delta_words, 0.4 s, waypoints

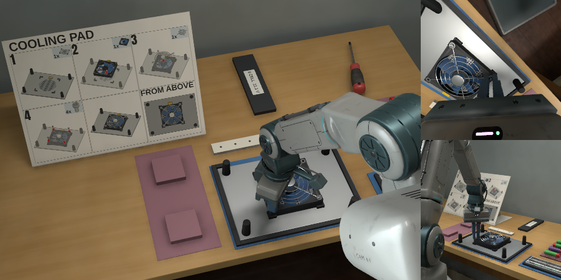R 128 1134 762, 0 100 0, -46 0 -89, 7. Base. Camera 1181, -1 77 64, 100 1 0

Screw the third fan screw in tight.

R left 1 away 1 cw 52 close 7 B500500500
